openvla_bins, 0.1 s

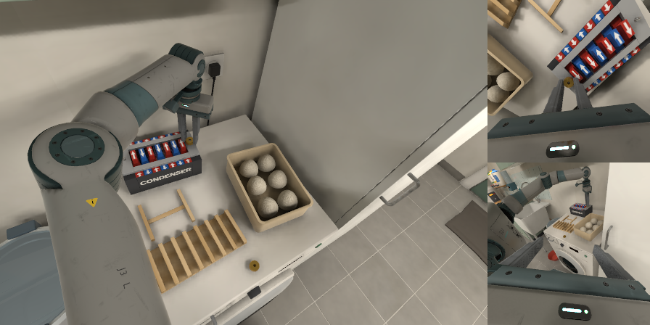R 513 148 436, -93 2 36, 31 -46 83, 128. L -170 -77 770, -15 59 79, -98 -22 -2, 25. Base. Camera 701, 14 -59 -79

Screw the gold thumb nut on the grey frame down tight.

128 128 128 128 128 128 255 128 128 128 122 153 161 24 128 128 128
